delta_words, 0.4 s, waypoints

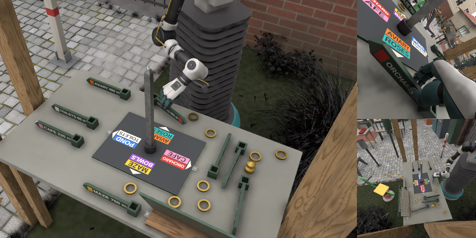R -1 1148 1149, -29 95 8, -68 -15 -71, 6, tips 19 43 122, 24 64 124, 5 63 128, -10 40 66, -21 39 60. Base. Camera 1187, 3 73 68, 100 -4 0

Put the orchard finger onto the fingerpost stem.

R right 20 up 69 near 45 ccw 2 tipright 1 close 6t502526486i498485495m500489496r500500499l500500499 B500500500
